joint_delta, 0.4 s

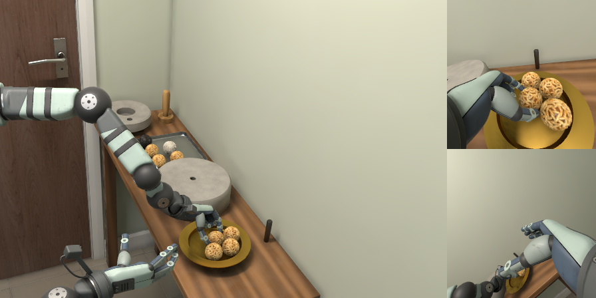R joints 141 59 -5 121 -53 6 3, 515 -218 290, 32 95 5, 95 -31 -3, 81, tips 13 -10 103, 18 89 104, 3 90 105, -11 90 102. L joints 100 -1 39 67 41 22 47, 688 76 51, 45 -37 -81, -65 -76 -1, 32, tips 13 -6 104, 13 -65 105, 5 -37 56, -8 -35 50. Torso joints 676. Base. Camera 520 -959 974, 14 84 -52, 99 -10 9

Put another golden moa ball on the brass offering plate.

R501500500501500500499500 L548529510572518510515510t499504500i500489500m500500505r500501505 B500500500
